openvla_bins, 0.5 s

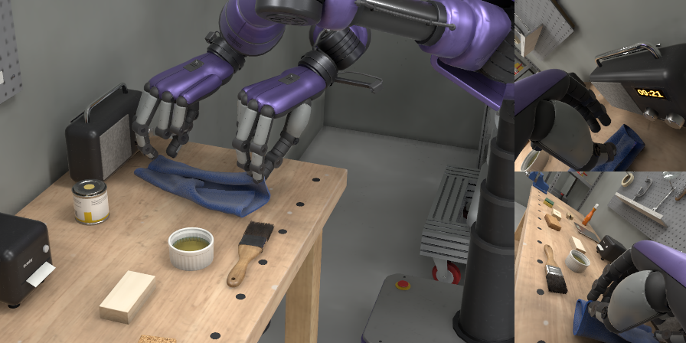R 8 -3 1804, -29 93 22, -72 -6 -70, 0, tips 30 76 214, 42 99 219, 9 92 216, -18 75 98, -39 74 89. L -220 -56 1913, -24 92 30, 76 -2 65, 36, tips 27 -51 218, 41 -112 220, 11 -113 219, -17 -71 116, -37 -68 104. Camera 940, 0 -88 -48

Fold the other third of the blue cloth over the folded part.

137 110 126 128 128 128 0 128 128 128 128 128 128 128 128 128 128 128 128 128 128 128 144 106 138 128 128 128 28 128 118 125 128 132 126 128 132 126 128 128 125 128 128 126
